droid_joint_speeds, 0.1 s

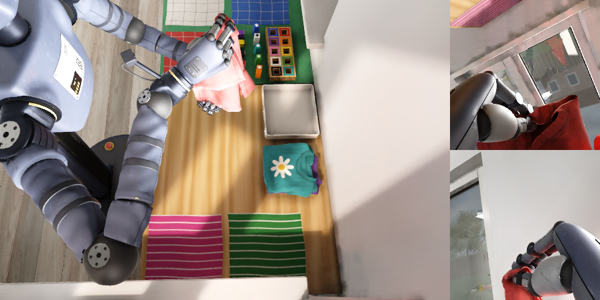R joints 101 51 -90 132 164 46 -29, 502 -10 1391, 46 88 -14, 62 -21 76, 0, tips 14 38 126, 24 50 126, 5 51 126, -10 43 56, -22 42 51. L joints 21 19 -33 75 137 -72 90, 487 0 1028, 8 -60 79, 22 79 57, 0, tips 15 -41 126, 23 -51 126, 3 -51 126, -13 -47 122, -28 -49 109. Torso joints 775. Base. Camera 487 -534 1985, 2 37 -93, 100 -3 1

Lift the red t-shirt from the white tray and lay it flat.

[0.00, 0.00, 0.00, 0.00, 0.00, 0.00, 0.00, 1.00, 0.000, 0.000, 0.000, 0.000, 0.000, 0.000, 0.000, 0.000, 0.000, 0.000, 0.000, 0.000, 0.000, 0.000, 0.000, 0.00, 0.00, 0.00, 0.00, 0.00, 0.00, 0.00, 1.00, 0.000, 0.000, 0.000, 0.000, 0.000, 0.000, 0.000, 0.000, 0.000, 0.000, 0.000, 0.000, 0.000, 0.000, 0.000, 0.000, 0.000, 0.000, 0.00]
